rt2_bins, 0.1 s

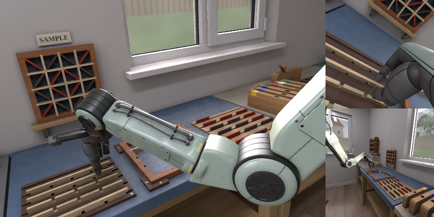R 739 -75 59, 6 -3 -100, 69 -72 7, 6, tips 19 39 149, 21 74 151, 8 52 90, -14 48 80. Base. Camera 319 378 449, 36 -86 -37, -93 -36 -9

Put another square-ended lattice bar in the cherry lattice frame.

0 133 140 126 128 128 128 242 128 128 128 128 128 128 128 128 128 128 128 128 128 128 128
